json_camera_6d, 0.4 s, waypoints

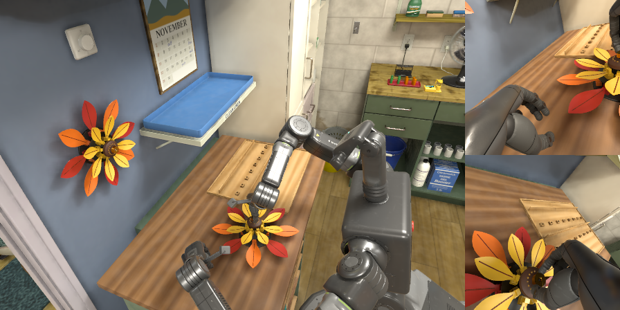R 80 229 1100, 6 82 57, -16 -55 82, 10, tips 15 29 124, 15 64 125, 7 45 62, -11 43 56, -22 41 51. L -83 354 1002, 29 57 77, 46 62 -64, 26, tips 15 -26 124, 24 -68 126, 6 -67 125, -10 -40 66, -21 -39 60. Base. Camera 920, -6 -82 -57
{"right": {"position": [0.080, 0.229, 1.100], "rotation": [-0.985, 0.143, -0.098, -0.162, -0.555, 0.816], "gripper": 0.010, "thumb": [0.015, 0.029, 0.124], "index": [0.015, 0.064, 0.125], "middle": [0.007, 0.045, 0.062], "ring": [-0.011, 0.043, 0.056], "little": [-0.022, 0.041, 0.051]}, "left": {"position": [-0.083, 0.354, 1.002], "rotation": [0.838, -0.539, 0.085, 0.462, 0.617, -0.637], "gripper": 0.026, "thumb": [0.015, -0.026, 0.124], "index": [0.024, -0.068, 0.126], "middle": [0.006, -0.067, 0.125], "ring": [-0.010, -0.040, 0.066], "little": [-0.021, -0.039, 0.060]}, "base": [0.000, 0.000, 0.000]}

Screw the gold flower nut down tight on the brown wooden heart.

{"right": {"position": [0.080, 0.229, 1.100], "rotation": [-0.554, 0.503, -0.663, -0.830, -0.271, 0.488], "gripper": 0.016, "thumb": [0.016, 0.026, 0.124], "index": [0.015, 0.067, 0.125], "middle": [0.007, 0.045, 0.062], "ring": [-0.010, 0.043, 0.056], "little": [-0.021, 0.041, 0.052]}, "left": {"position": [-0.083, 0.354, 1.002], "rotation": [0.838, -0.539, 0.085, 0.461, 0.616, -0.638], "gripper": 0.026, "thumb": [0.015, -0.026, 0.124], "index": [0.024, -0.068, 0.126], "middle": [0.006, -0.068, 0.125], "ring": [-0.010, -0.040, 0.067], "little": [-0.021, -0.039, 0.060]}, "base": [0.000, 0.000, 0.000]}
